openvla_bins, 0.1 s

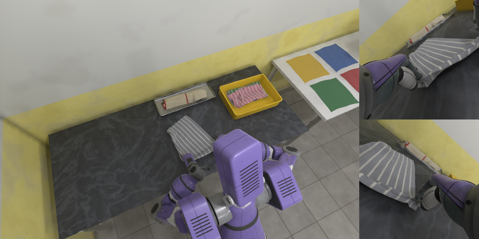R 273 171 1342, -4 40 92, -38 -85 36, 0, tips 16 43 123, 22 56 126, 4 54 125, -12 49 122. L 62 274 1273, -4 40 92, 38 85 -35, 0, tips 16 -39 125, 22 -52 126, 4 -48 126, -13 -47 122. Base. Camera 1308, 0 -49 -87

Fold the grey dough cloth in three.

130 137 130 125 129 128 0 128 128 128 128 128 128 128 128 128 128 128 128 131 138 131 126 129 128 0 128 128 128 128 128 128 128 128 128 128 128 128 128 128 128
